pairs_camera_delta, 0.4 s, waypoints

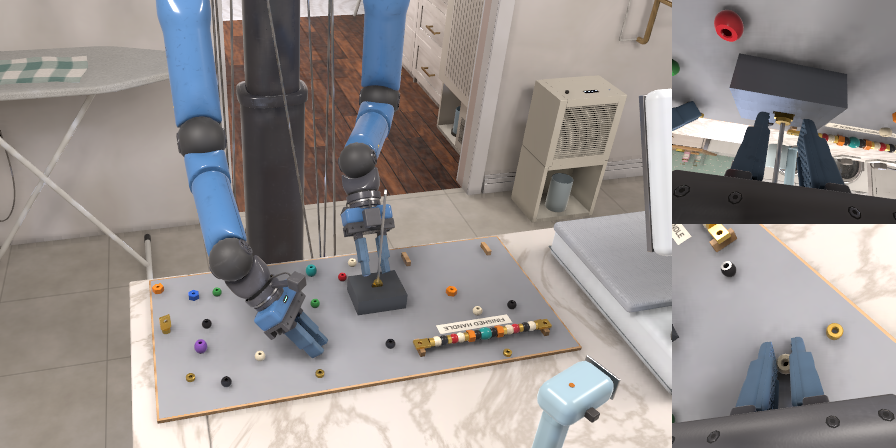R -36 219 1258, 65 71 26, -27 54 -80, 17. L 79 88 1379, 16 97 -16, 97 -12 22, 30. Base. Camera 921, 3 -82 -57

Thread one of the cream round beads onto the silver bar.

R: position x=+2 y=-22 z=-8 rotation rx=-0.7 ry=-0.3 rz=-0.4 grip=-5 | L: position x=+14 y=-24 z=+27 rotation rx=+3.1 ry=-9.6 rz=+2.7 | base forward=+0 left=+0 turn_left=+0.0
